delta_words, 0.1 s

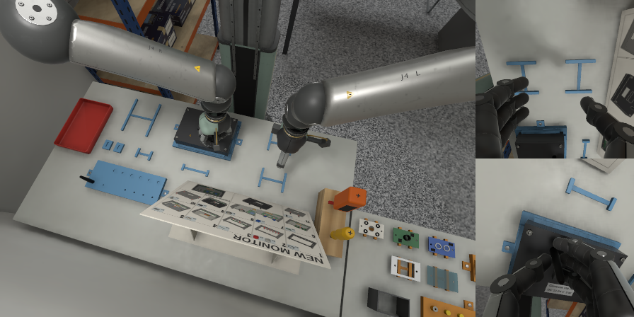R -91 704 334, -13 99 0, -98 -13 -15, 9, tips 0 -13 144, 23 8 146, 0 14 147, -23 7 146. L 130 660 267, 1 100 1, -36 1 -93, 69, tips 0 44 145, 23 -43 147, 0 -43 147, -23 -43 147. Base. Camera 789, -2 94 35, 100 2 0

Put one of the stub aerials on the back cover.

R left 1 down 1 tipright 4 close 9t500502499i500500500m500497499r500501500 L right 0 open 1t500500500 B500500500
